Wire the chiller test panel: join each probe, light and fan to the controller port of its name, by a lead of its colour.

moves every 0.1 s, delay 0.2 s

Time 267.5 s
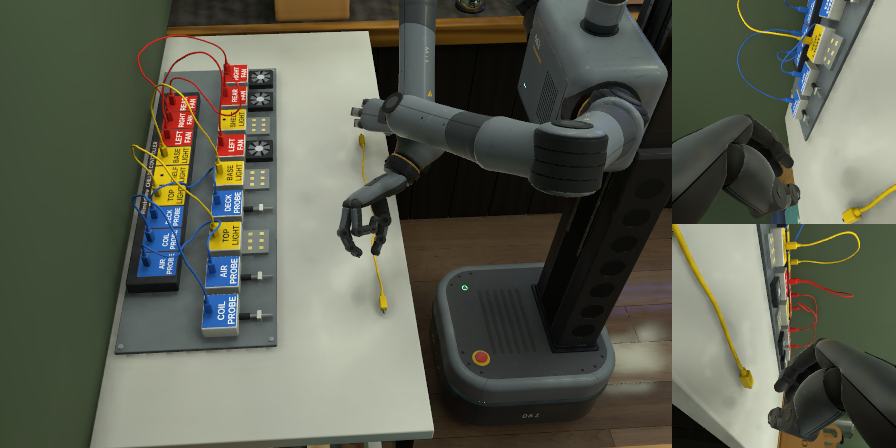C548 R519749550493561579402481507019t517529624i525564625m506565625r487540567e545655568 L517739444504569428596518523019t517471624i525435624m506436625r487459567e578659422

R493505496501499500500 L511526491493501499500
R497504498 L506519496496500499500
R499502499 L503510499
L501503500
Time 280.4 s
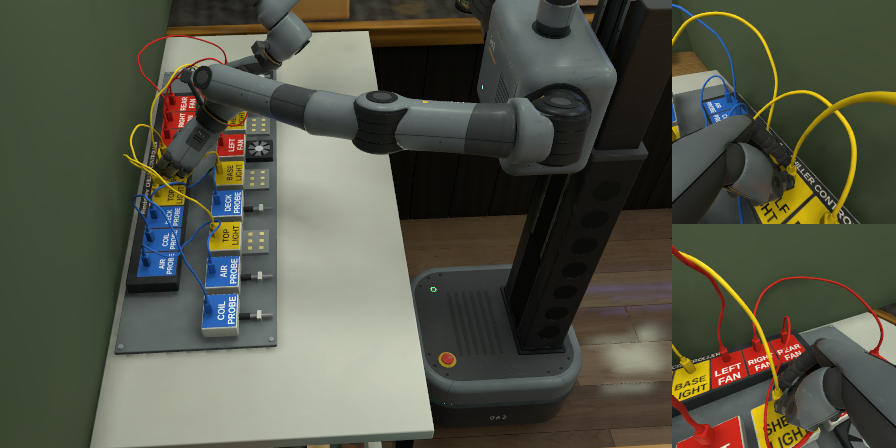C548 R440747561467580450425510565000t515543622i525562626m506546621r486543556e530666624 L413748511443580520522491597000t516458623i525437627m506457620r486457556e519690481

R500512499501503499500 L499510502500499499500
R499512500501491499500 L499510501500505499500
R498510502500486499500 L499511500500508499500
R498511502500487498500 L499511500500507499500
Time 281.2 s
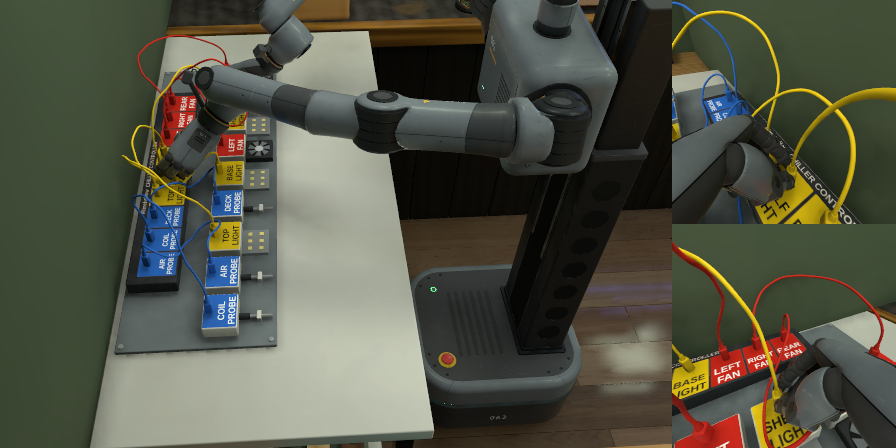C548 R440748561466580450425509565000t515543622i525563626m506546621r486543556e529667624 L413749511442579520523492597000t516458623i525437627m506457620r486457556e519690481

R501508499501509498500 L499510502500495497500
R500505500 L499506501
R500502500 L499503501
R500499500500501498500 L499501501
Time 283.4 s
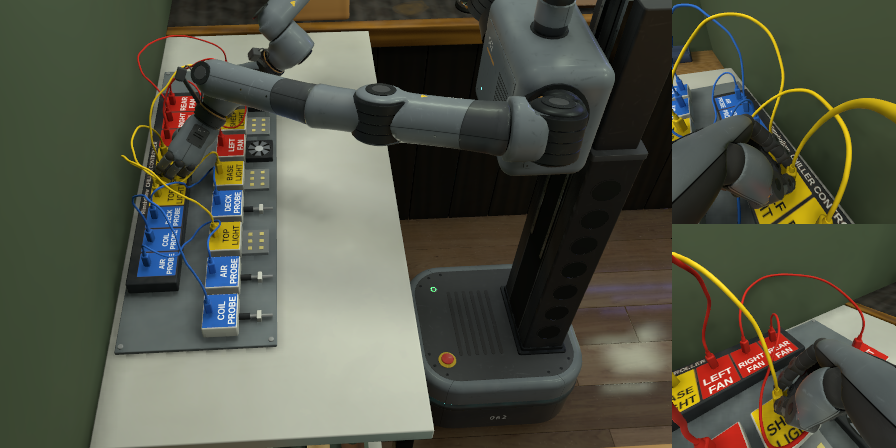C548 R440748561461581455434510575004t516538622i525564625m506554622r487540563e528666621 L413749512443581516515492599005t517463623i525436626m506448621r487459562e519691486

R502497502t500495500m500509501r500499505 L503497499t500503500m500495500
R505489508t500501500r500500503 L508489496500501500500m500499500
R508479512501500500500 L513477493499502500500i500501500
R510469513502499499500m500499500 L517467491498503499500m500501500
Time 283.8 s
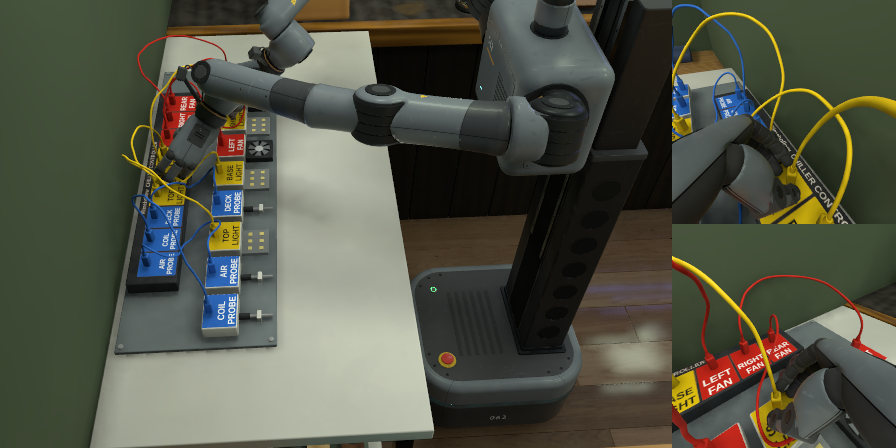C548 R441746562461581456435510575024t517527624i525565624m506570625r487540569e529665623 L414747511443581516515492598020t517471624i525435624m506434625r487460567e519689483

R510461512503498498500m500498500r500500499 L517459491498505497500
R510457512504498498500m500496500r500500498 L516455491497507496500
R509456510505498497500m500496500r500500498e519484509 L516453491496509496500
R509456509506497497500m500496500r500500498 L517453490495511495500
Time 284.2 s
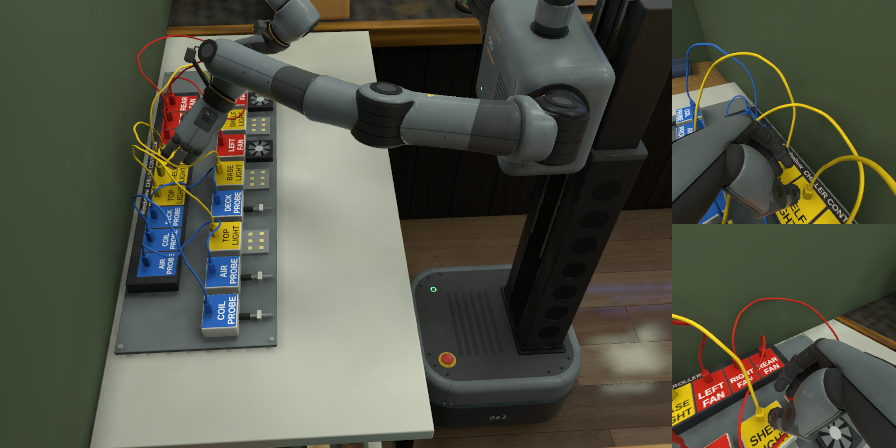C548 R445730568464583458433508574021t517529624i525565624m506568625r487541569e538659629 L421731507447583517522494597019t517471624i525435624m506435625r487460567e520677469

R512457507506497496500 L522456488495511494500
R517463505507497496500 L529462486495512494500
R520470502507497497500t500495500i500505501m500505500 L535469484495512494500t500505500i500495500m500495500
R522479499506497497500t500489500i501510501m500511500 L540478481495511494500t500511500i501489500m500489500
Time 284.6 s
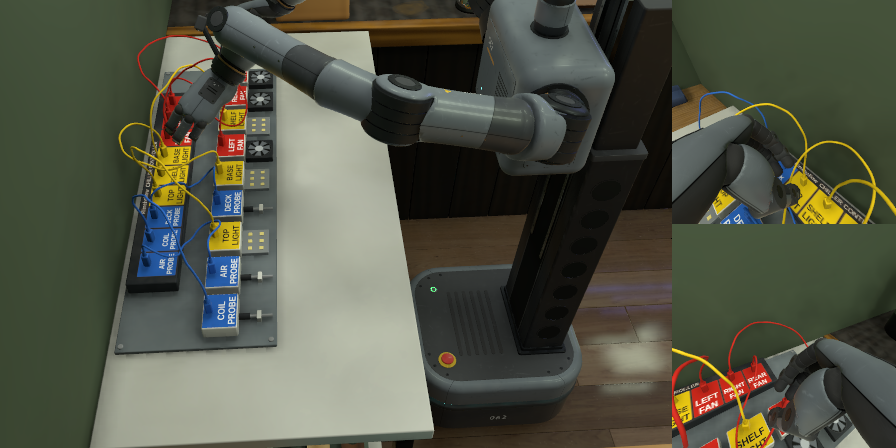C548 R449714571469588464431505572019t517529624i525565624m506565625r487541567e544655632 L429714503455587519535498593019t517471624i525435624m506435625r487460567e524668460

R524486497506497497500t500487500i501513501m500513500 L543486479496510495500t500513500i501487500m500487500
R525491497505498497500i501509500 L545492479496509495500
R525495495505498497500 L546496479496509495500
R526498495505498497500e508494501 L546499479496508496500
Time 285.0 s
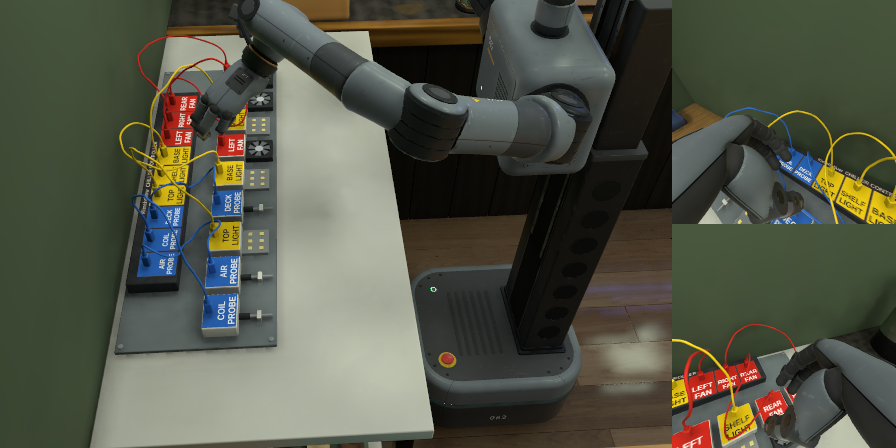C548 R460705571474592472428501569044t517517624i526577625m506577625r487541567e550652634 L449705495466592520551500586044t517483624i526423625m506423625r487460567e536659439

R526501494504498498500 L546502479497507496500
R526502493504498498500 L546503479497507496500
R524503494504499498500 L544504481497506496500
R522503495503499498500 L539505483497505496500
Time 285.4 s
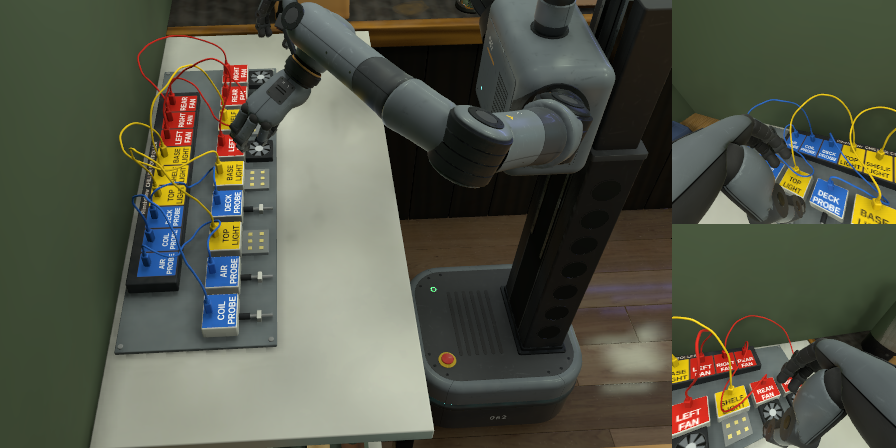C548 R472706568478595477426499567046t517516624i526578625m506578625r487541567e553650635 L469705486473594519561502579047t517485624i526421625m506421625r487460567e550658425

R518504495502499498500 L531505486498504497500
R513503496502499498500 L523504490499503498500
R508502498 L514503493499502498500
R503501499 L506501497
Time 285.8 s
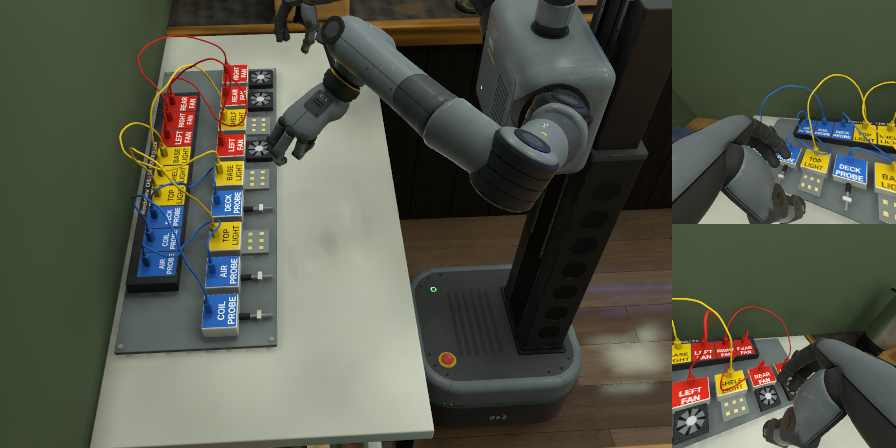C548 R480707566481596480425499566046t517516624i526578625m506578625r487541567e554650635 L484707480477596518566502575047t517485624i526421625m506421625r487460567e561659417

hold
hold
hold
hold
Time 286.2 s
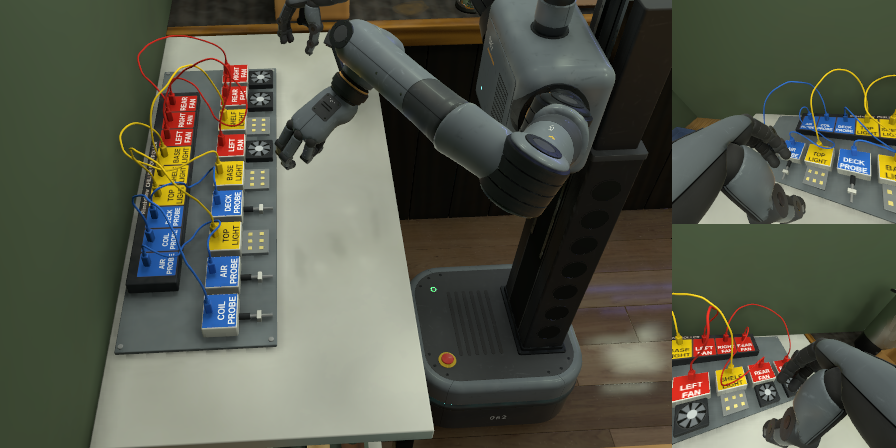C548 R481707566481596481425499566046t517516624i526578625m506578625r487541567e554650635 L485707479479596517567501574047t517485624i526421625m506421625r487460567e562659416

hold
hold
hold
hold
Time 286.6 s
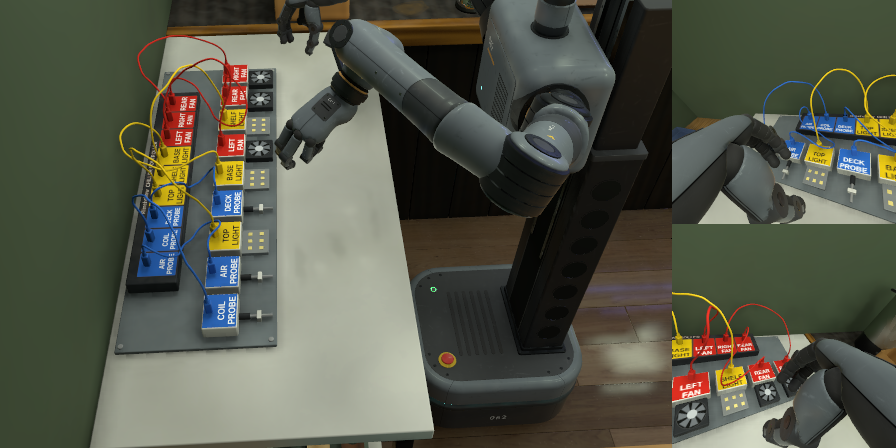C548 R481707566481596481425499566046t517516624i526578625m506578625r487541567e554650635 L485707479479596517567501574047t517485624i526421625m506421625r487460567e562659416

hold
hold
hold
hold
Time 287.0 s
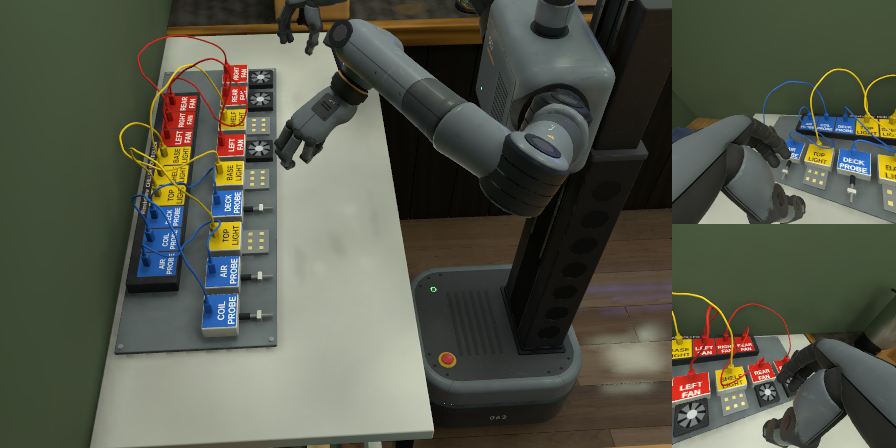C548 R481707566481596481425499566046t517516624i526578625m506578625r487541567e554650635 L485707479479596517567501574047t517485624i526421625m506421625r487460567e562659416

done
